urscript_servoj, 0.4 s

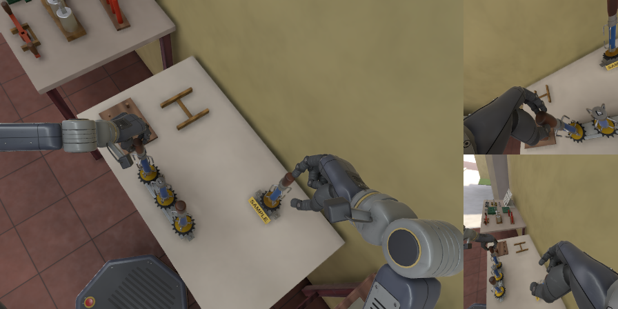R joints 58 79 -50 91 100 -91 12, 475 -211 1392, -21 37 -90, 87 49 0, 24, tips 15 20 124, 15 74 125, 7 43 74, -10 40 66, -22 39 60. L joints 73 55 -112 111 20 -61 53, 444 203 1063, 0 1 -100, -100 5 0, 22, tips 16 -27 124, 24 -63 125, 6 -64 125, -10 -42 56, -22 -41 51. Torso joints 829. Base. Camera 232 -172 1946, 37 15 -92, 59 -80 10
servoj([1.0170, 1.3821, -0.8774, 1.5848, 1.7481, -1.5836, 0.2034]) # right
rq_move(193) # right
set_thumb([0.015, 0.020, 0.124]) # right
set_index([0.015, 0.074, 0.125]) # right
set_middle([0.007, 0.043, 0.074]) # right
set_ring([-0.010, 0.040, 0.066]) # right
set_little([-0.022, 0.039, 0.060]) # right
servoj([1.2657, 0.9517, -1.9593, 1.9387, 0.3421, -1.0630, 0.9307]) # left
rq_move(197) # left
set_thumb([0.016, -0.027, 0.124]) # left
set_index([0.024, -0.063, 0.125]) # left
set_middle([0.006, -0.064, 0.125]) # left
set_ring([-0.010, -0.042, 0.056]) # left
set_little([-0.022, -0.041, 0.051]) # left
set_torso([0.829])
set_base([0.000, 0.000, 0.0000])

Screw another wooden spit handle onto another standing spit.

servoj([1.0164, 1.3824, -0.8778, 1.5836, 1.7476, -1.5836, 0.2027]) # right
rq_move(192) # right
set_index([0.015, 0.073, 0.125]) # right
set_middle([0.006, 0.044, 0.073]) # right
set_little([-0.021, 0.039, 0.059]) # right
servoj([1.1807, 1.3490, -2.1079, 1.8083, 1.0267, -0.4823, 0.2490]) # left
rq_move(236) # left
set_thumb([0.016, -0.043, 0.119]) # left
set_index([0.023, -0.055, 0.122]) # left
set_middle([0.006, -0.055, 0.121]) # left
set_little([-0.021, -0.041, 0.051]) # left
set_base([0.000, 0.000, -0.0006])
